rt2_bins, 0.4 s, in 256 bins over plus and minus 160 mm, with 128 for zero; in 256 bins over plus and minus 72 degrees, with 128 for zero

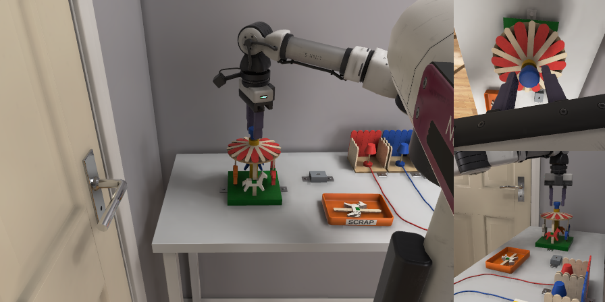R 699 409 982, 0 0 -100, 86 50 0, 38. Camera -132 267 1383, 85 22 -48, 24 -97 -2

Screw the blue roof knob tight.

0 128 128 128 128 128 208 168
